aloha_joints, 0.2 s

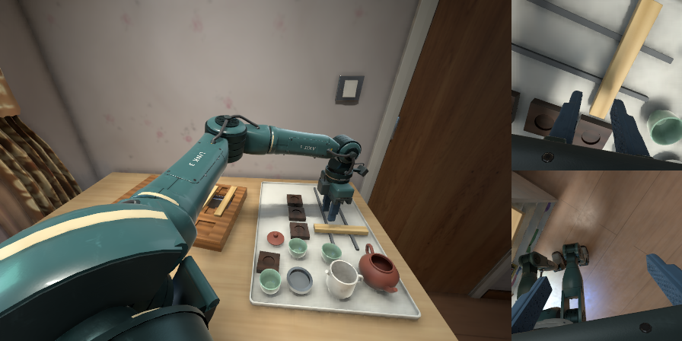R joints -4 122 30 109 -51 100 -148, 336 -344 1115, 0 0 -100, 0 -100 0, 110. L joints 101 40 -109 75 -79 81 -3, 555 272 872, -1 0 -100, -59 -81 0, 34. Torso joints 313. Base. Head 50 29. Camera 88 69 1268, 57 67 -48, 76 -65 0
[1.756, 0.700, -1.909, 1.310, -1.375, 1.407, -0.056, 0.31, -0.069, 2.126, 0.523, 1.902, -0.896, 1.744, -2.578, 1.00, 0.313, 0.000, 0.000, 0.000, 0.864, 0.500]

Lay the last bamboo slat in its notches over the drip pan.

[1.731, 0.553, -1.912, 1.176, -1.351, 1.387, -0.149, 0.31, -0.069, 2.127, 0.524, 1.901, -0.895, 1.745, -2.578, 1.00, 0.313, 0.000, 0.000, 0.000, 0.866, 0.500]
